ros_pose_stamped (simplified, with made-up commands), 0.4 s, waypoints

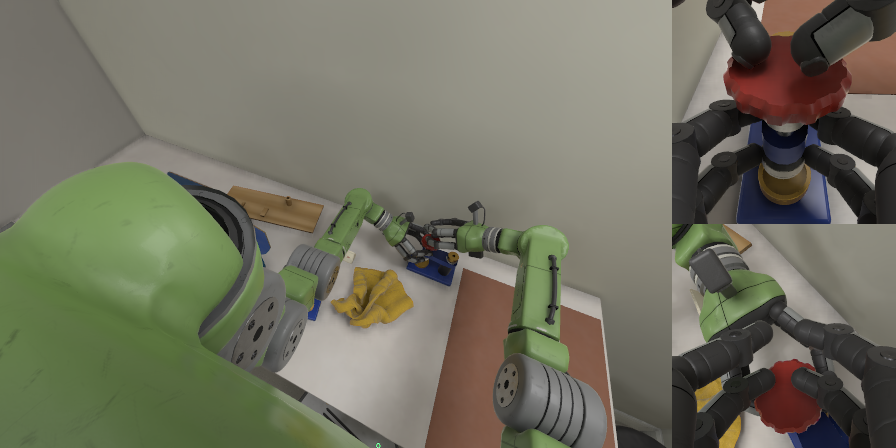R 602 112 1029, 7 81 -58, 93 -25 -25, 13, tips 18 -14 146, 18 14 147, -18 12 147, -18 -14 146. L 593 101 944, 20 -89 -40, -97 -22 0, 15, tips 19 15 144, 18 -16 145, -18 -21 146, -18 21 146. Base. Head 39 53. Camera 92 49 1644, 47 38 -80, 63 -78 0
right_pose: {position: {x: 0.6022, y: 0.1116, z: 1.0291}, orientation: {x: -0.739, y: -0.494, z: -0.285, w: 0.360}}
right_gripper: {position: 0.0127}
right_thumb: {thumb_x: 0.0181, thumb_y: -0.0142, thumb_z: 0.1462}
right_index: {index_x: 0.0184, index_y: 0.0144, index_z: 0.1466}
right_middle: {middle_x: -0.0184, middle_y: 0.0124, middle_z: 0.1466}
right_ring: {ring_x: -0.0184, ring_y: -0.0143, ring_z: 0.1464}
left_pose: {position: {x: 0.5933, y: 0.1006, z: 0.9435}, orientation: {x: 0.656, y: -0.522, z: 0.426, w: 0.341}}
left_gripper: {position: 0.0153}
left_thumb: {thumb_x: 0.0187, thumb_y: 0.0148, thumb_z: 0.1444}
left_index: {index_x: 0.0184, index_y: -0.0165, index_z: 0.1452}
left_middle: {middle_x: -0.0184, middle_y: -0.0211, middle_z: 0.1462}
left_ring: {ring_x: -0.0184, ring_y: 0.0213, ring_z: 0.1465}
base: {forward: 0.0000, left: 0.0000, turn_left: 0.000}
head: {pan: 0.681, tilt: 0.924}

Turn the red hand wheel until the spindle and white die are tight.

right_pose: {position: {x: 0.5816, y: 0.0913, z: 1.0221}, orientation: {x: -0.741, y: -0.493, z: -0.280, w: 0.360}}
right_gripper: {position: 0.0128}
right_thumb: {thumb_x: 0.0181, thumb_y: -0.0143, thumb_z: 0.1462}
right_index: {index_x: 0.0184, index_y: 0.0148, index_z: 0.1467}
right_middle: {middle_x: -0.0184, middle_y: 0.0214, middle_z: 0.1490}
right_ring: {ring_x: -0.0184, ring_y: -0.0147, ring_z: 0.1465}
left_pose: {position: {x: 0.5929, y: 0.1004, z: 0.9437}, orientation: {x: 0.656, y: -0.523, z: 0.425, w: 0.340}}
left_gripper: {position: 0.0002}
left_thumb: {thumb_x: 0.0186, thumb_y: 0.0103, thumb_z: 0.1424}
left_index: {index_x: 0.0184, index_y: -0.0044, index_z: 0.1412}
left_middle: {middle_x: -0.0184, middle_y: -0.0050, middle_z: 0.1411}
left_ring: {ring_x: -0.0184, ring_y: 0.0048, ring_z: 0.1410}
